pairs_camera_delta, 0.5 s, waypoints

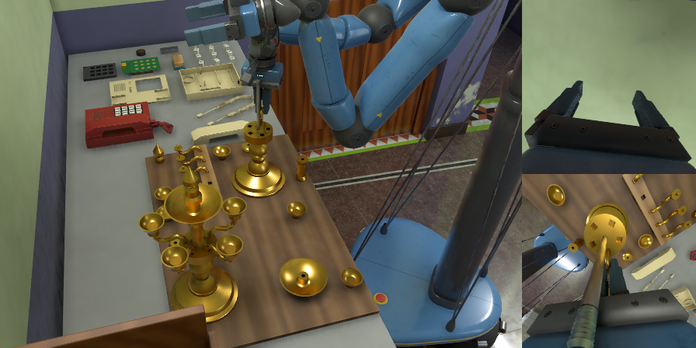R 4 -172 1296, 1 75 66, -97 -14 17, 10. L -128 -280 945, -98 19 4, 9 66 -74, 90. Base. Camera 955, 0 -75 -66

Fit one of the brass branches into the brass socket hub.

R: position x=+0 y=+9 z=+9 grip=-10 | L: position x=+0 y=+0 z=+0 | base forward=+0 left=+0 turn_left=+0.0
